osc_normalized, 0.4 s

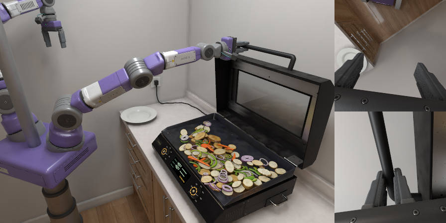R 535 -802 584, 71 -71 1, 1 -1 -100, 18. L 377 173 572, 0 0 -100, 0 100 0, 94. Camera -578 -831 780, 84 32 -45, 35 -94 -2

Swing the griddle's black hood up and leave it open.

[0.007, -0.017, -0.001, -0.005, -0.014, -0.013, 0.74, 0.000, 0.000, 0.000, 0.000, 0.000, 0.000, -1.00]
